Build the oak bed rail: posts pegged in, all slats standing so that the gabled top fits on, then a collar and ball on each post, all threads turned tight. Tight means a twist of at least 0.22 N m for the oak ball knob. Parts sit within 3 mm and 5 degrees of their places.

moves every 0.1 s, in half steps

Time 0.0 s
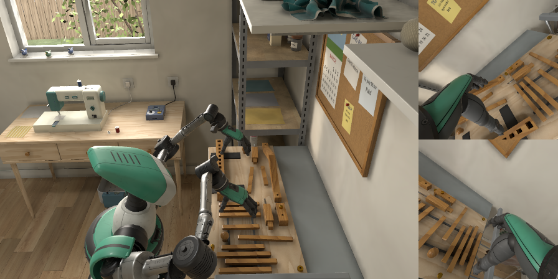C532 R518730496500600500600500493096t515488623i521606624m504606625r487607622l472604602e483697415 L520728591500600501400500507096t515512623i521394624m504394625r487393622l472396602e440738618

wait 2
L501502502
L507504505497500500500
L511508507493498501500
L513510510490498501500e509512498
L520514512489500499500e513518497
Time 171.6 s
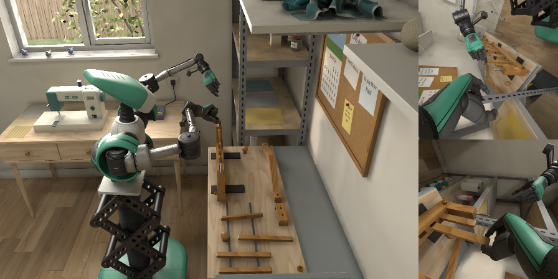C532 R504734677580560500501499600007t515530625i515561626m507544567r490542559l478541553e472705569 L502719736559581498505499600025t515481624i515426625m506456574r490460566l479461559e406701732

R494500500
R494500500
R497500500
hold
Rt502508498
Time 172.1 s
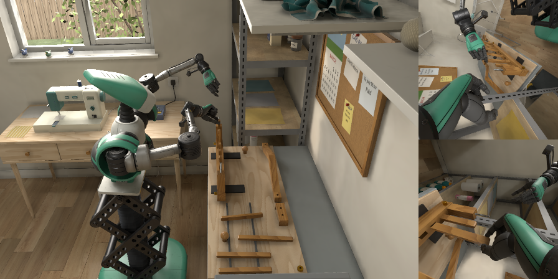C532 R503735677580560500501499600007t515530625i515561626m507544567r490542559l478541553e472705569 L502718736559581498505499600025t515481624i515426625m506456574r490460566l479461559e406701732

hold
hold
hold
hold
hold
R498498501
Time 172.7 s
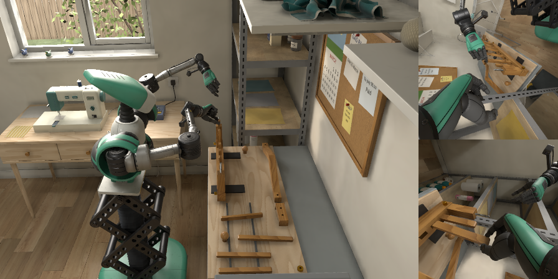C532 R503735677580560500501499600007t516530625i515561626m507544567r490542559l478541553e472705569 L502718736559581499505499600025t515481624i515426625m506456574r490460566l479461559e406701732

hold
hold
hold
R502500499
R506502498500498500500
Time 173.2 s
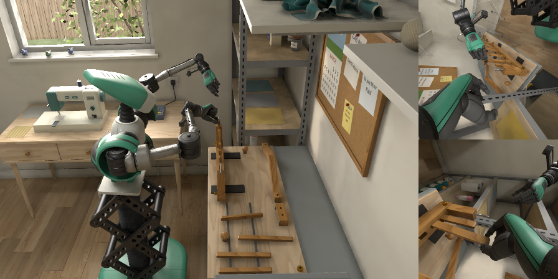C532 R503735677580560500501499600007t516530625i515561626m507544567r490542559l478541553e472705570 L502718736559581498505499600025t515481624i515426625m506456574r490460566l479461559e406701732

R509504498500496500500
R510506499500496500500
R508504501500496500500
R507502499500496500500
hold
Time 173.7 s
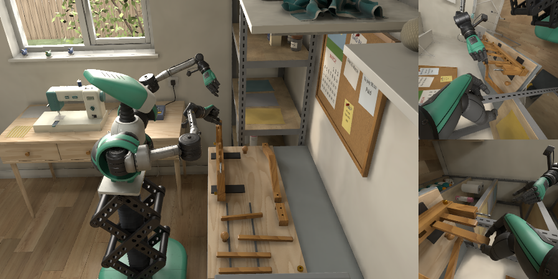C532 R506736677580560503497499600007t516530625i515561626m507544567r490542559l478541553e472706568 L502718736559581498505499600025t515481624i515426625m506456574r490460566l479461559e406701732

Rt499508498
hold
hold
hold
R500500500
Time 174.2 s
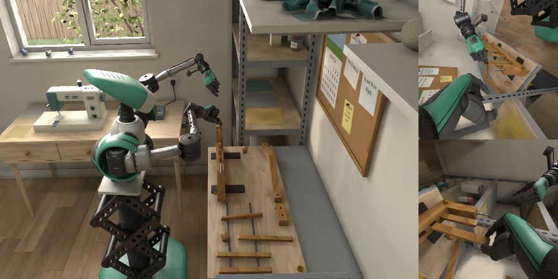C532 R506736677580560503497499600007t514530625i515561626m507544567r490542559l478541553e473706568 L502718736559581498505499600025t515481624i515426625m506456574r490460566l479461559e406701732

R500502500
R499504498
R499506498
R497508500499500498500
R496508501
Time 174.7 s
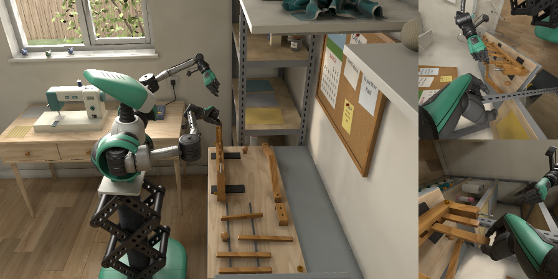C532 R505737677580559503497499600007t514530625i515561626m507544567r490542559l478541553e473707568 L502718736559581499505499600025t515481624i515426625m506456574r490460566l479461559e406701732

R493508504499500496500
R490508503498500494500t502508498
R490510503498500494500
R504498499500500500500
hold
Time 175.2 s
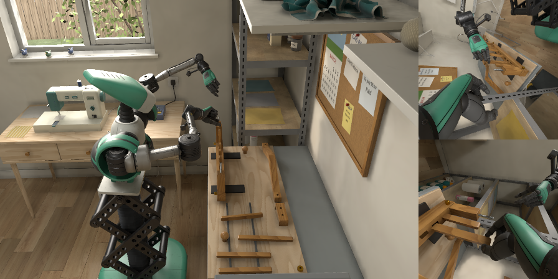C532 R505738678582557503497500600007t514531624i515561626m507544567r490542559l478541553e472707569 L502718736559581498505499600025t515481624i515426625m506456574r490460566l479461559e406701732

hold
hold
hold
hold
R499496498499500498500
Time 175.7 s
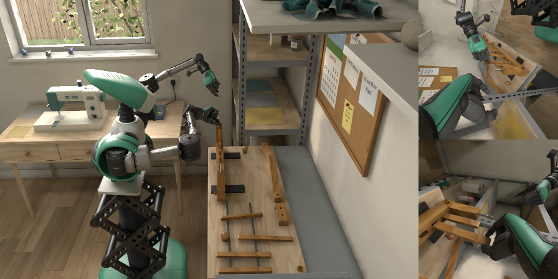C532 R505738678582557503497500600007t515531625i515561626m507544567r490542559l478541553e472707569 L502718736559581498505499600025t515481624i515426625m506456574r490460566l479461559e406701732

R499492498
R500488500
R500490500
R500494500
hold
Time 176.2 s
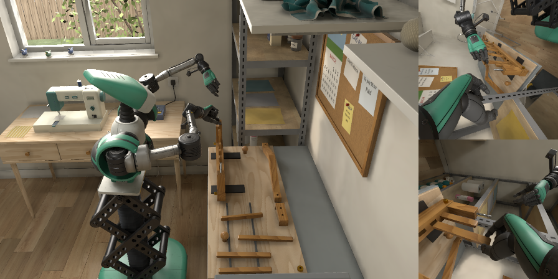C532 R505736678582557502497500600007t515531625i515561626m507544567r490542559l478541553e472706569 L502718736559581498505499600025t515481624i515426625m506456574r490460566l479461559e406701732

hold
R499498498
hold
hold
hold
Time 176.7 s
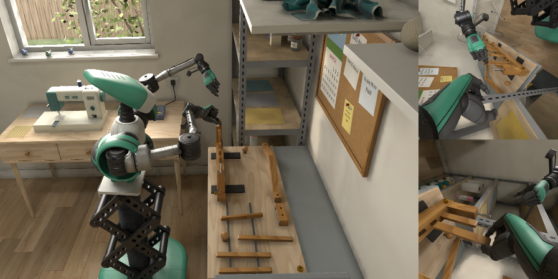C532 R505736678582557502497500600007t515531625i515561626m507544567r490542559l478541553e472706569 L502718736559581498505499600025t515481624i515426625m506456574r490460566l479461559e406701732

R500500500
R500502503
hold
R498504504500502500500
hold
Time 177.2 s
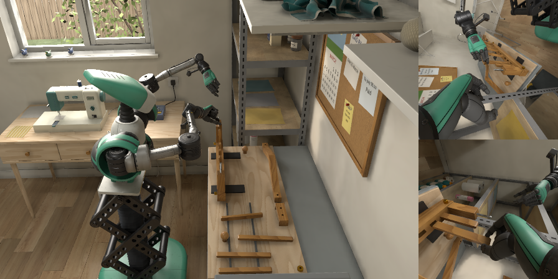C532 R505737678582557502498500600007t515531625i515561626m507544567r490542559l478541553e472706570 L502718736559581499505499600025t515481624i515426625m506456574r490460566l479461559e406701732

R498502501
hold
hold
hold
hold
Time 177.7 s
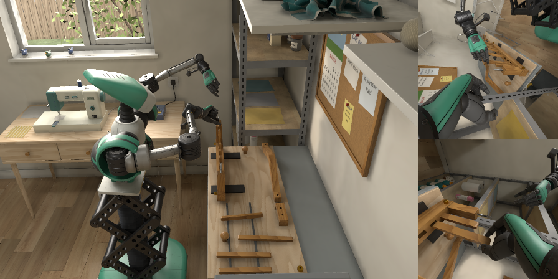C532 R505737678582557502498500600007t515531625i515561626m507544567r490542559l478541553e472706570 L502718736559581499505499600025t515481624i515426625m506456574r490460566l479461559e406701732

hold
R500500500
R500502500
R499504498
R499506498500498500500
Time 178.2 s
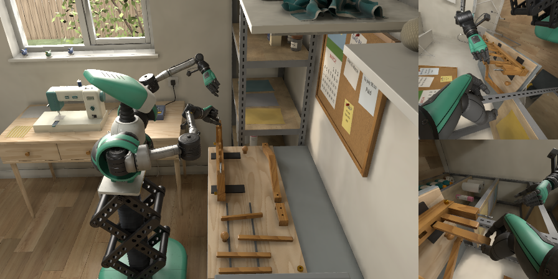C532 R504737678582557502498500600007t515531625i515561626m507544567r490542559l478541553e472707570 L502718736559581498505499600025t515481624i515426625m506456574r490460566l479461559e406701732

R499508498500498497500
R496510498
R494510500500500497500
R494510500500500497500
R494510500500500497500
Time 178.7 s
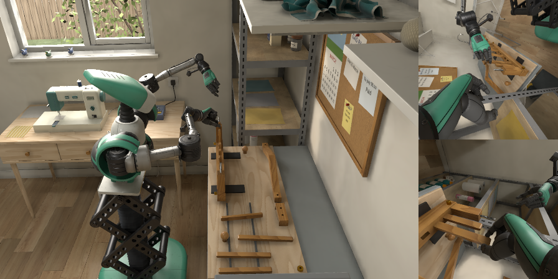C532 R504740678584555503497500600007t515531625i515561626m507544567r490542559l478541553e472708570 L502718736559581498505499600025t515481624i515426625m506456574r490460566l479461559e406701732

R496510498
R497510500
R499510498
R500510500
R500510500
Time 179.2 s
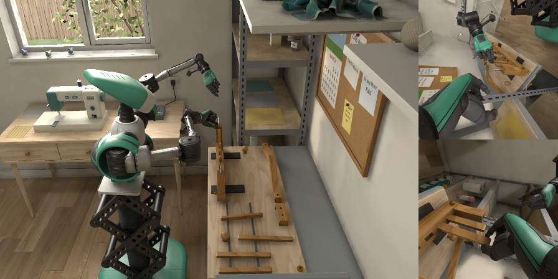C532 R503743678584554502497500600007t515531625i515561626m507544567r490542559l478541553e472710570 L502718736559581498505499600025t515481624i515426625m506456574r490460566l479461559e406701732

R500512500e498522501
R499512498e499530498
R499510498e499522498
R500508500
R500506500
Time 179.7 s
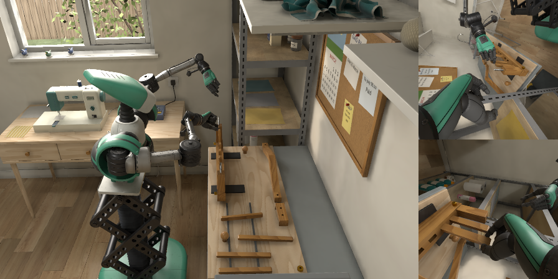C532 R503746678584554502497500600007t515531625i515561626m507544567r490542559l478541553e472714570 L502718736559581498505499600025t515481624i515426625m506456574r490460566l479461559e406701732

hold
hold
hold
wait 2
Le503512503
hold
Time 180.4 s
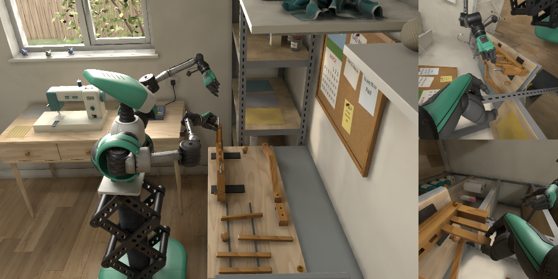C532 R503746678584554502497500600007t515531624i515561626m507544567r490542559l478541553e472715570 L502718736559581498504499600025t515481624i515426625m506456574r490460566l479461559e406702732

L502498499
Le504508502
Rt503508498 L502498499
hold
hold
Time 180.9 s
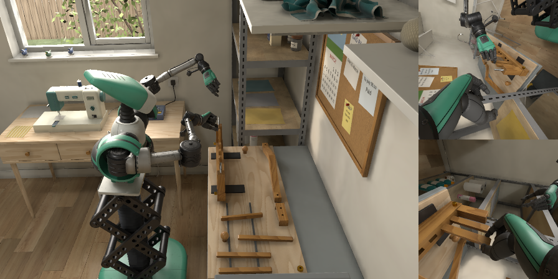C532 R503746678584554502497500600007t515531624i515561626m507544567r490542559l478541553e472715570 L502718736559581498504499600025t515481624i515426625m506456574r490460566l479461559e407704732

hold
L499498498
Le503500500
Le501502502
hold
hold
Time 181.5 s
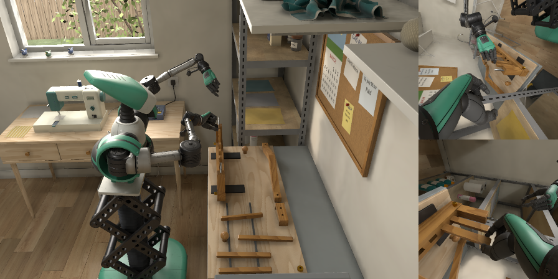C532 R503746678584554502497500600007t515531624i515561626m507544567r490542559l478541553e472715570 L502718736559581499504499600025t515481624i515426625m506456574r490460566l479461559e407704732

hold
Rt501505499i501495499 L501488492t500496500i500504500
R497500500t500501500i500499500 L502476480t500495500i500505500
R493496498t500499500i500501500 L500454463502500499500t500498500i500502500
R488488495502502499500t501499500i500501500 L500434448t500495499i500505499m500500499r500500499l500500499
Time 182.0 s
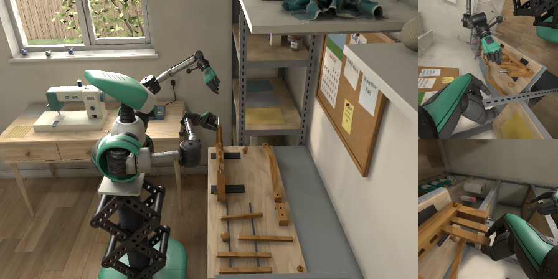C532 R502746678584554502497500600009t515529625i515563626m507544567r490542559l478541553e472715570 L502711730559581499504498600019t516477624i515429625m506456574r490460566l479461559e407704732

R486474483503506500500t501498500i500502500 L501420436500498497500t500499500i500502500m500501500r499500500l500501500
R482460470505510503500t500497500i499502500 L501414431t500498500i500503500m500500499
R488444452509518508500i500503500e509478471 L501412431499498498500t500496499i501504499m500500497r500500498l500500498
R495434439513524510500t500500499i500503499m500500502r500500502l500499502e512448461 L501412431499498498500t499500500i499500500m500500501r500499500l500500501
R501428428513526510500i500502499m500500505l500499504e510416450 L501412431i499499500r500500501l500500501
